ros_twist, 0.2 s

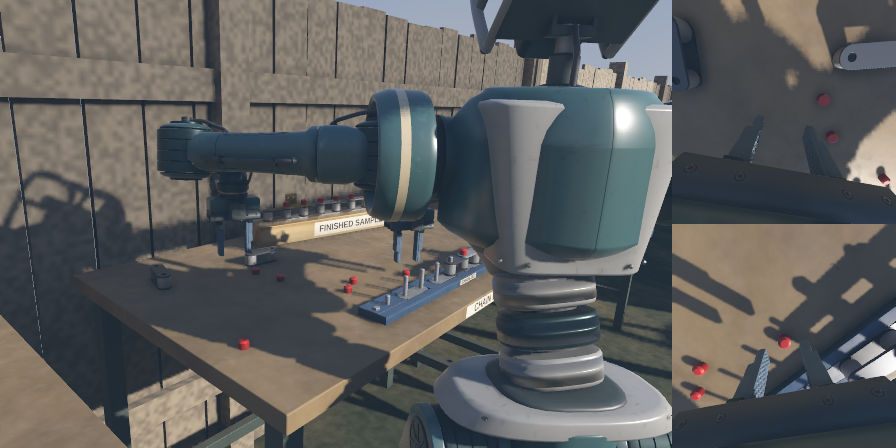R 493 86 51, 0 -1 -100, 25 -97 1, 40. L 446 496 79, -1 0 -100, 38 -93 0, 50. Base. Camera -619 335 417, 97 -6 -25, -6 -100 3

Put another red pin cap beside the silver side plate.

right_twist: {linear: {x: 0.000, y: 0.000, z: 0.000}, angular: {x: 0.00, y: 0.00, z: 0.00}}
right_gripper: {position: 0.040}
left_twist: {linear: {x: -0.023, y: 0.261, z: -0.014}, angular: {x: -0.03, y: 0.01, z: 0.19}}
left_gripper: {position: 0.050}
cmd_vel: {linear: {x: 0.000, y: 0.000}, angular: {z: 0.00}}
